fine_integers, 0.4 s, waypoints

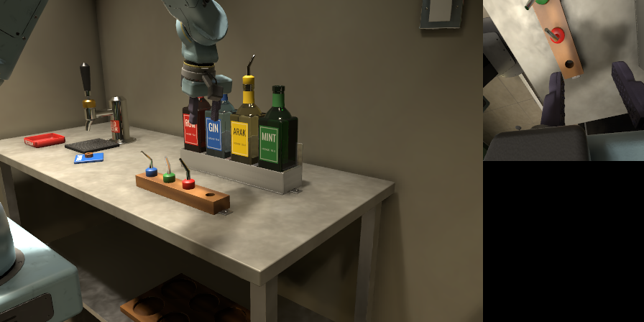R 531 21 192, 3 20 -98, 99 -15 0, 46. Base. Camera -39 -625 343, 71 64 -28, 67 -75 -1
53128,2073,19151,-22727,-19554,-2406,4605,0,0,0

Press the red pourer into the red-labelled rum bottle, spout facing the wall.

50485,1982,12859,-19172,-22357,-2334,4606,0,-16,0
